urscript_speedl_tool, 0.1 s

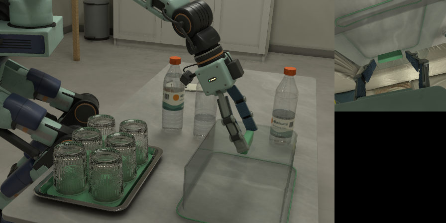R 191 413 919, 47 87 -16, 33 0 94, 101. Base. Camera 1005, 1 37 93, 100 -4 0

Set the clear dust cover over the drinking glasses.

speedl(in_tool([-0.006, 0.003, 0.009, -0.02, 0.04, 0.01]), a=5)
rq_move(134)
set_base([0.000, 0.000, 0.00])
